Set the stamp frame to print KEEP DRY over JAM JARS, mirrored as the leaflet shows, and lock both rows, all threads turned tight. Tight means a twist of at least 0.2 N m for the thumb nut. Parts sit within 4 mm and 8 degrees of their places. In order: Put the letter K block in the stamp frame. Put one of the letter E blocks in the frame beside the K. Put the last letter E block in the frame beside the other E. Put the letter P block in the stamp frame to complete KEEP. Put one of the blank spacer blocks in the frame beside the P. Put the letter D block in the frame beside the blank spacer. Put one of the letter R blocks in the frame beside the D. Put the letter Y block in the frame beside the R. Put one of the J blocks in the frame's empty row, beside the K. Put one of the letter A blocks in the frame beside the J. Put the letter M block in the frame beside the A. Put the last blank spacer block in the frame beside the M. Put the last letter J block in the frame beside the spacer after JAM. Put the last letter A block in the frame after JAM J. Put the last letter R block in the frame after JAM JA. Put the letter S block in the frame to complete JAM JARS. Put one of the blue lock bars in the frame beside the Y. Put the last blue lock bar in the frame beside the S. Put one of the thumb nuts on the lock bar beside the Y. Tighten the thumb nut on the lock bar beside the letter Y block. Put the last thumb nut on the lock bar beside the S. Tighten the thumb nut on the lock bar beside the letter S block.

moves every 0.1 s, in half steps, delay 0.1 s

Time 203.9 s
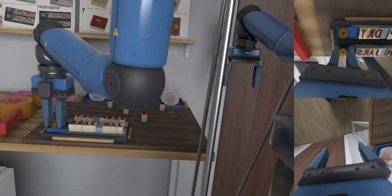C514 R582540463500600500400500507094e595503387 L440562407500600501596500470025e494518349

L500498500500616500500
L500498500500616500500
L500498500500616500500
L500498500500616500500
L500498500500616500500
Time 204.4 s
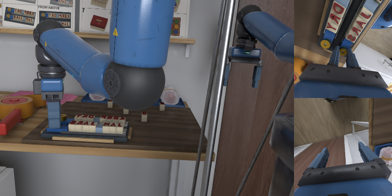C514 R582540463500600500400500507094e596503387 L439563407500600501516500401025e493518349

L500498500500614500500
L500498500500616500500
L500498500500616500500
L500498500500616500500
L500498500500616500500
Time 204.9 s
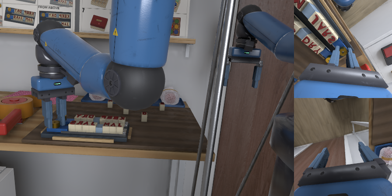C514 R582540463500600500400500507094e596503387 L440563407500600500419500441025e493518349

L500498500500616500500
L500498500500610500500
L500498500500582500500
L500498500500554500500
L500498500500542500500
